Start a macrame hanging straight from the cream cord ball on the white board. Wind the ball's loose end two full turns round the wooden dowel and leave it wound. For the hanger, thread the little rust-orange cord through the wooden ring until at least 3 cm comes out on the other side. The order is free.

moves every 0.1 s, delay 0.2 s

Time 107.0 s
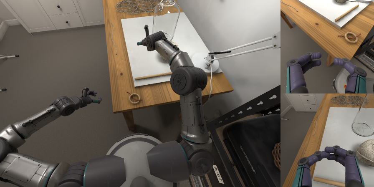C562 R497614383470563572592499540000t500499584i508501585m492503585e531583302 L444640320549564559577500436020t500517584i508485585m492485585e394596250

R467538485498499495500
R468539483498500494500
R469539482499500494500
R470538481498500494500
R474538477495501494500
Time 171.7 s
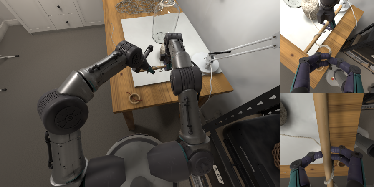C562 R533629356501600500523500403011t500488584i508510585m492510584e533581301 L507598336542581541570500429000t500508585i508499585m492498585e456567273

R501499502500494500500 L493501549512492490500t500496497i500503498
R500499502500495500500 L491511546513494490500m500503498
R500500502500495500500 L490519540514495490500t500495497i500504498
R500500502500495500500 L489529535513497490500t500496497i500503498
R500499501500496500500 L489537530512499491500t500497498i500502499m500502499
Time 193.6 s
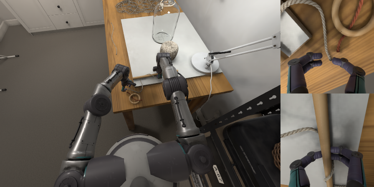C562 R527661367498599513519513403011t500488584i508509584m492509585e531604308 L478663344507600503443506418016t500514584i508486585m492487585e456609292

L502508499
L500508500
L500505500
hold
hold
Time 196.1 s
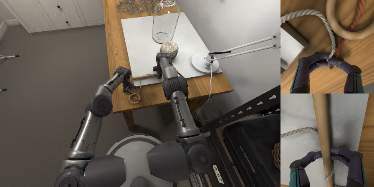C562 R527661367498599513519513403011t500488584i508509584m492509585e531604308 L479666344507600504437508423000t500508584i508498585m492497585e457611292

R500498500 L506480496497493497500m500505497
L509483493494488495500
L512488491492486494500
R500499499 L513492491492485494500
R500498499 L515494490493485493500
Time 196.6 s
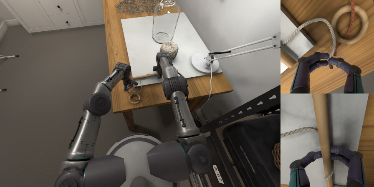C562 R527661367498599513519513403011t500488584i508509584m492509585e531604308 L483658342514599497450504414000t500508584i508498586m492497585e457607292

L516495488493485493500
R500498500 L518496486495485493500e486491500
L521497485497484492500
R500498499 L523497483498484491500
R500497498 L524498482498485490500
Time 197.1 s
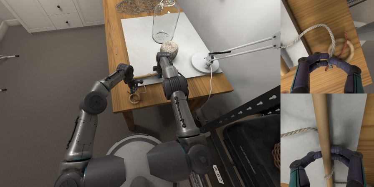C562 R527660367498599513519513403011t500488584i508509584m492509585e531603308 L493656335528596493477499403000t500508584i508498586m492497585e452603292

R500496498499500500500 L525498480499485490500
R501494497 L526497478500485490500
R502487493497500500500 L526494475501486490500
R501478489496501499500 L525490474501488490500
R502470486495502499500 L521487476501490491500
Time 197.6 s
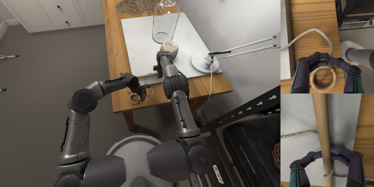C562 R527657366498599510519511402011t500488584i508509584m492509585e531599307 L507654323547588502505500400000t500508584i508498586m492497585e448594290

R503465483495502499500 L517486479501492493500
R504463481495501499500 L514484482501494495500
R503463481496501499500 L511483484500495496500
R503467483497501500500 L508484488500496497500
R503472485498501500500 L506485491
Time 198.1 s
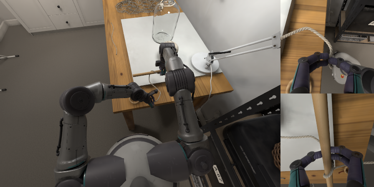C562 R529638357500600502516502401011t500488584i508509584m492509585e530583301 L516646313556582511519500402000t500508584i508498586m492497585e450582285

R502477488 L504487494500499499500
R502483491 L502490496
R501490495 L501495498
hold
hold
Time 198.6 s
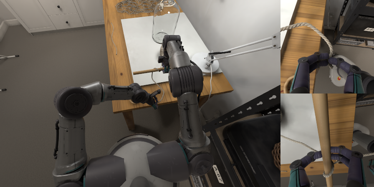C562 R530628351500600500515500401011t500488584i508509584m492509585e530574296 L518640310557581512521499402000t500508584i508498586m492497585e451577283

hold
R500500500500501500500 L496488497500497501500
L491475495500495502500e492482487
R500499499500501500500e495501500 L487464496500493502500
R500499499500501500500e493502499 L485457499500491502500
Re495502500 L484454504499489501500
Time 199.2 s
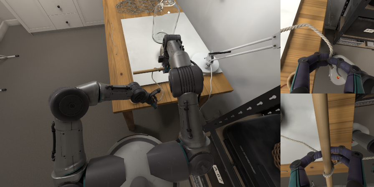C562 R530628351500600500514500401011t500488584i508509584m492509585e529574296 L516633308555582515526500404000t500508584i508498586m492497585e448571278

L484453510499487500500
L484454517500486500500
R500500500 L484456522501484499500
L485461528503484497500
R500500500500499500500 L487466534504484495500
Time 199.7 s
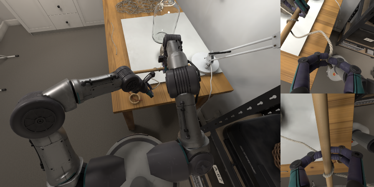C562 R530627351500600500514500401011t500488584i508509584m492509585e527575296 L507608314549583527548500412000t500508584i508498586m492497585e443562268

R500499500500497500500 L492471539505486493500
R500499501500495500500 L497477543508489492500
R500499501500493500500 L499485544510491490500
R499500501500492500500 L499493544511493489500
R499500501500492501500 L498501546512494488500
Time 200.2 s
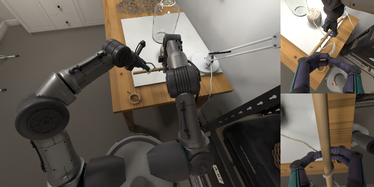C562 R530627351500600500518500402011t500488584i508509584m492509585e528575296 L502593332549575545568500426000t500507584i508498586m492497585e446563270

R500500501499492502500 L497509549513495488500
R500500501499491502500 L496519547513496490500
R499500501499491503500 L495527543512497491500
R499500501499493504500 L493535535509499493500
R500500501499494504500 L491542528506500495500
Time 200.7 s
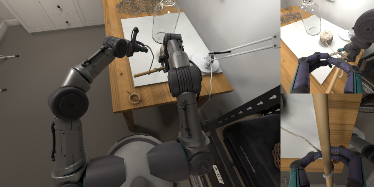C562 R530628352498600499535500406011t500488584i508509584m492509585e530576297 L501596360557549566575500434000t500507584i508498586m492498585e450581285

R500500500499494503500 L491547519504502496500
R500500500498495503500 L493550510504504497500
R500500500 L496551502503505497500
R500500500499500502500 L499551495503506497500
R499500500499501503500 L503549487503509497500
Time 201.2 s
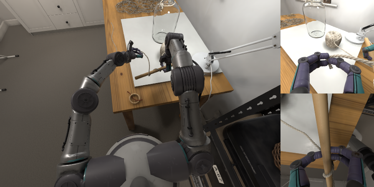C562 R529628352491600496544500410011t500488584i508509584m492509585e533577299 L497621372563537568573500432000t500507584i508498586m492498585e447604292

R500500499499502503500 L507546480503512498500
R501500499499504501500 L511541473502513499500e486537494
R500499499500505500500 L514536467500514499500
R500499498500506500500 L517528462499516500500
R501499498500508499500 L519520459499517502500
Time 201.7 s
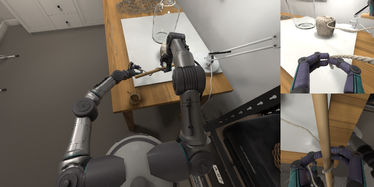C562 R529628352488599495541500409011t500488584i508509584m492509585e533578299 L500644363575532557560500420000t500507584i508498585m492498585e441620291

R501499498501509498500 L520511457498516505500
R500499498501509498500 L520501458497515507500
R500499498501508498500 L517494463496513511500
R501499499501506498500 L515490470495510514500
R501499499500505498500 L513486474495507516500
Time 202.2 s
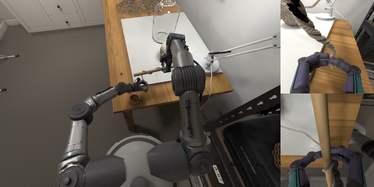C562 R530628351490599497526500403011t500488584i508509584m492509585e532575297 L511653339587540530532500405000t500507584i508498586m492498585e435619290

R500499499500505498500 L512481475495506516500
R500500499501504498500 L512476477495505516500
R500499499501503498500 L512473480496504515500
R500499499500502499500 L510474485497502514500
R500499500500502499500 L508476489498502512500
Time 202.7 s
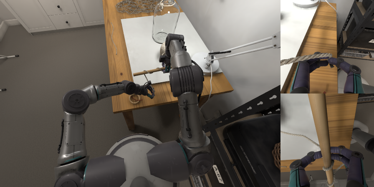C562 R530628351493600499518500402011t500488584i508509584m492510585e530575297 L517645326575564516521500402000t500507584i508498586m492498585e442597290

L507479493498501509500e514483493
L506484496499501507500
R500500499500501500500 L503491498
L501496499500500501500
hold
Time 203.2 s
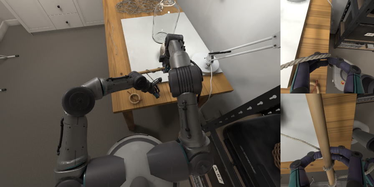C562 R530628351495600500515500401011t500487584i508509584m492510585e529575296 L521633321561579511518500402000t500507584i508498586m492498585e452582286

R499499500
hold
hold
hold
R500504500 L504505504
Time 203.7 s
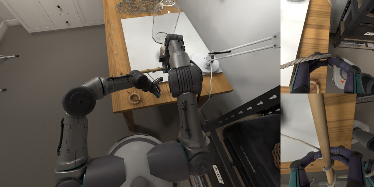C562 R530628351495600500515500401011t500487584i508509584m492510585e529575296 L521632321561579511518500402000t500507584i508498586m492498585e452582285

R500510501 L508510509500500499500
R501514501 L511514511500500498500
R501516502 L512517511501500498500
R500519502 L511519508501500498500
R500521502 L511520505501499498500
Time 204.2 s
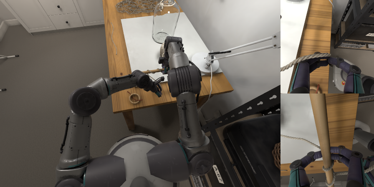C562 R530632351495600499515500401011t500487584i508509584m492510585e529577298 L525637324562578511518499402000t500507584i508498586m492498585e456589288

R501522502 L511520503501498498500
R501523502 L510521502500498498500
R500523503 L507522502500498498500
R500522505 L504522502501498498500
R499521509 L501521505501498497500
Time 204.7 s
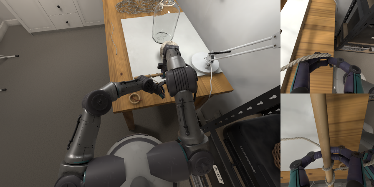C562 R530644353495600499514500401011t500487584i508509584m492509585e529583301 L531649327565575513521499402000t500507584i508498586m492498585e461598290

R498520512501500500500 L499519509501497497500
R498518513 L497517511501497498500
R498516513501500499500 L497515511500498499500
R498512511 L497512510500498500500
R499508508501500500500 L497509508
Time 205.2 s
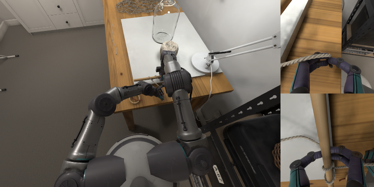C562 R529655358495600500514501401011t500487584i508509584m492509585e530595306 L531659331567572517525500403000t500507584i508498586m492498585e462608291

R499504504
L500501501
hold
hold
R500500500
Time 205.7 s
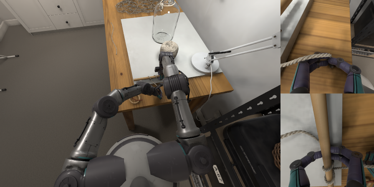C562 R529659361496600501515502401011t500487584i508509584m492509585e531600308 L530663334567572518526500404000t500507584i508498586m492498585e464611291

R500502500
R501504500
R500504500
R500503500
R500503499
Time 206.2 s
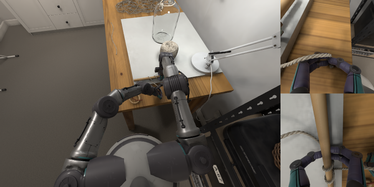C562 R529660362496600501515502401011t500487584i508509584m492509585e531601308 L530663334567572518527500404000t500507584i508498586m492498585e463611291

R500502499
hold
hold
R500500500 L500501500t500496497i500503497m500503497
Lt500501499i500496499m500496499
L500501500t500508500i500489500m500488500
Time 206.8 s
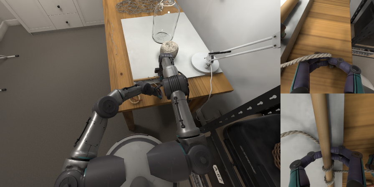C562 R529661361496600501515502401011t500488584i508509584m492509585e531601308 L530663334567572518527500404000t500507584i508498586m492498585e464611291

L500501500t500510501i500487500m500486500
Lt500509501i500489500
L499500499
L494499496t500502500m500498500
L488497493
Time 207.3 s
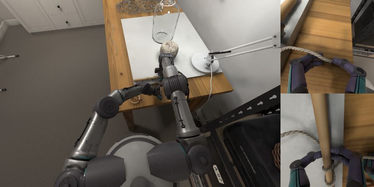C562 R529661361496600501515502401011t500488584i508509584m492509585e531601308 L530663334567572518527500404020t500517585i508485585m492485585e463612291

L485493492
L485489492
L486487492
L488487493
L493492496
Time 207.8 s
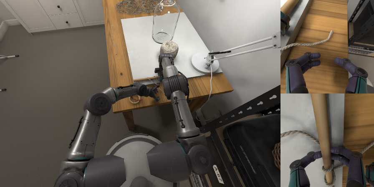C562 R529661361496600501515502401011t500488584i508509584m492509585e531601308 L523660331567572519527500404023t500518585i508483585m492484585e455603292

hold
hold
L492490498i500499500m500499500
R500499500t500507496i500496498m500495497 L484481496500499500500t500504500i500496500m500495500
Rt500499499i500504500m500504499 L475475493501496499500t500507500i500492500m500492500
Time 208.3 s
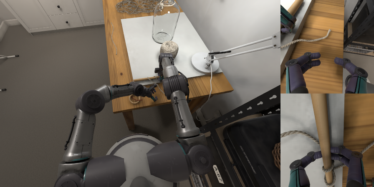C562 R529661361496600501515502401011t500488584i508509584m492509585e531601308 L520657329567572518527500404023t500518585i508483585m492484585e451599291

Rt500492500i500510500m500510500 L468473491501493498500t500510500i500490500m500490500
Rt500491500i500510500m500510499 L463473490501489496500t500509500
Rt500492501i500508500m500508500 L462476490502486495500
Rt500497500i500504500m500504500 L463479491503485495500
Rt500499500 L466482491502486496500t500501500
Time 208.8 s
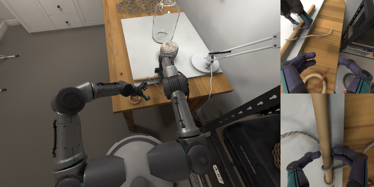C562 R529661362496600501515502401027t500480584i508518585m492518584e531601308 L504643325567569529539500408043t500528585i508473585m492474585e436582284

Rt500501500 L471484492501488497500
L476486494502490497500t500499500
L481489496502492498500
L486492496501495498500
L493496498500497499500
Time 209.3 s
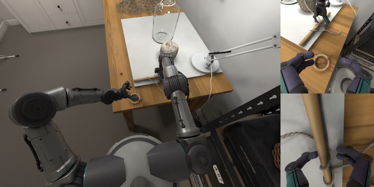C562 R529661362496600501515502401030t500479584i508521585m492521585e531601308 L488634322563563547559500420045t500529584i508472585m492473585e427572273

hold
L500500500
hold
hold
R500496501
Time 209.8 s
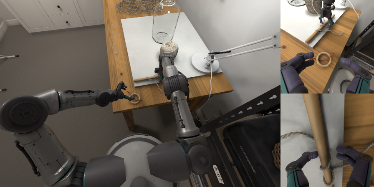C562 R529661362496600501515502401030t500479584i508521585m492521585e531601308 L485633321561562549562500422045t500529584i508472585m492473585e426571271

R499491503
R500485502
R500479500
R500473499
R500472499500499499500
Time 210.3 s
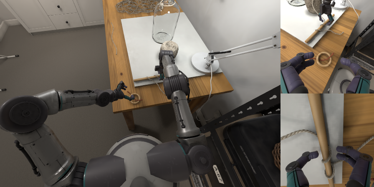C562 R529655362496600501515502401030t500479584i508521585m492521585e531599308 L485633321561562549562500422045t500529584i508472585m492473585e426571271

R504478499502495496500
R509484499504492492500
R512487498505490490500
R512488498505488489500
R513488499505488489500
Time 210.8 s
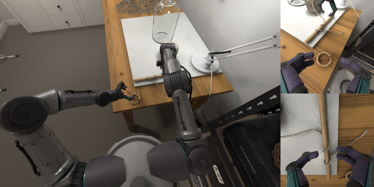C562 R532644362506600506525505403030t500479584i508521585m492521585e529590305 L485633321561562549562500422045t500529584i508472585m492473585e426571272

R513488499506488489500
R513488498506488489500
R512488498505488489500
R512488498505489489500
R513488498506489489500
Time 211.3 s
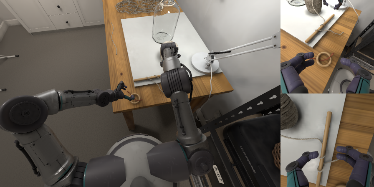C562 R539637361523595519548506412030t500479584i508521585m492521585e525581300 L485633321561562549562500422045t500529584i508472585m492473585e426571272

R512488498506488489500
R512488498505488489500
R512489499505489489500
R511490499505491490500
R509491498504492492500
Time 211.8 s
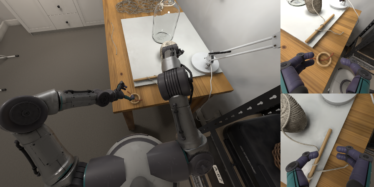C562 R546631361536586535567502425030t500479584i508521585m492521585e522575294 L485633321561562549562500422045t500529584i508472585m492473585e426571272

R507492499503493494500
R506494499502495495500
R505496499502496496500
hold
hold
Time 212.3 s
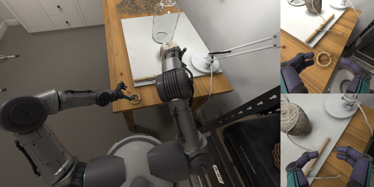C562 R550627360541580544575498434030t500479584i508521585m492521585e521572291 L485633321561562549562500422045t500529584i508472585m492473585e426571272

hold
hold
hold
hold
hold
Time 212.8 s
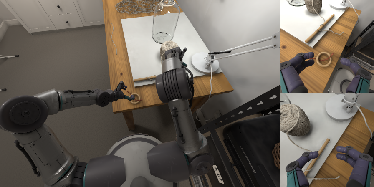C562 R550627360541579545575498434030t500479584i508521585m492521585e520572291 L485633321561562549562500422045t500529584i508472585m492473585e426571272

hold
hold
hold
hold
hold
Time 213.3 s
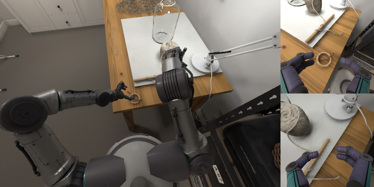C562 R550627360541579545575498434030t500479584i508521585m492521585e520572291 L485633321561562549562500422045t500529584i508472585m492473585e426571272

done
